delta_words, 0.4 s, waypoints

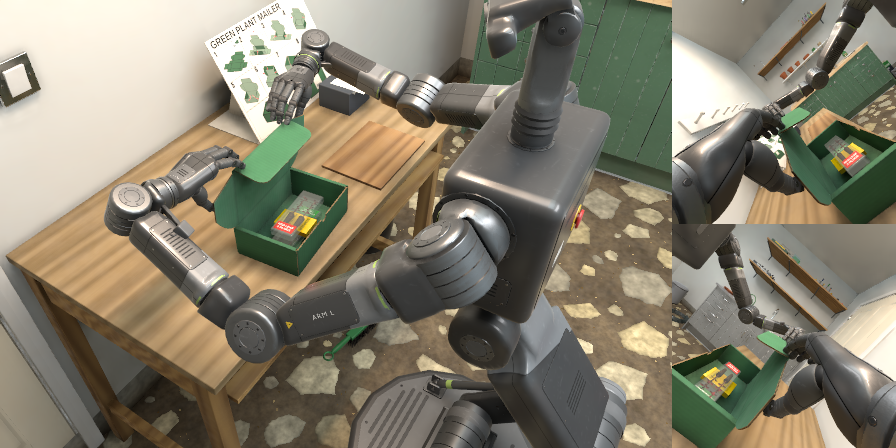R -105 722 1100, -25 75 -61, -16 -66 -73, 84, tips 15 -2 125, 21 97 125, 4 95 125, -12 97 122, -28 95 107. L -220 722 874, 35 75 56, -51 65 -56, 83, tips 15 2 124, 21 -97 125, 4 -96 125, -13 -96 122, -28 -97 106. Base. Camera 1767, 0 69 73, 100 0 0

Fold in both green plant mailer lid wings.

R right 10 down 4 near 10 tipnear 7 cw 14 tipright 4 close 4t500500500i499491502m500500500r500499500l499501499 L right 15 down 5 near 2 ccw 14 tipright 8 close 4t500500500i499509501m501500500r500500500l500500500 B500500500
